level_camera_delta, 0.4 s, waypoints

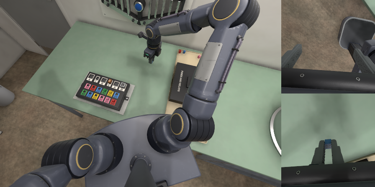R 67 633 503, 0 100 0, 57 0 82, 13. L -496 388 16, 0 100 0, 94 0 35, 110. Base. Head -15 66. Camera 744, 0 91 40, 100 0 0

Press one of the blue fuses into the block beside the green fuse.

R395500446499430500487 B500500500
